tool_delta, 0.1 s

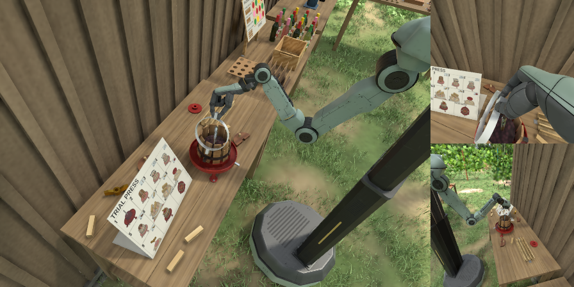R 75 802 868, -24 86 -46, -89 -1 45, 0, tips 20 43 148, 22 71 150, 8 54 76, -14 52 68. Base. Camera 1158, 6 75 65, 100 -8 0

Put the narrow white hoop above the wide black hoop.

R464499497500500500500t503515495i502485495m500500500r500500500 B500500500
